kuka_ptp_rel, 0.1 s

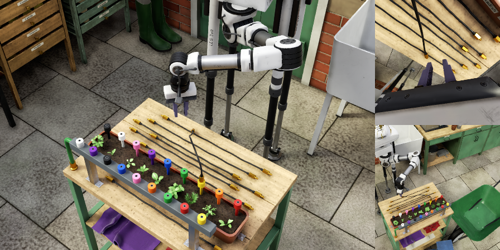R joints -54 108 87 126 75 82 -108, 624 -69 967, 2 1 -100, 60 -80 0, 25. Torso joints 639. Base. Camera 1743 504 2199, -63 -30 -72, -43 90 -1

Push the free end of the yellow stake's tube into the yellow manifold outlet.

PTP_REL {A1 0.08, A2 -0.01, A3 0.04, A4 0.10, A5 0.04, A6 -0.05, A7 -0.17}
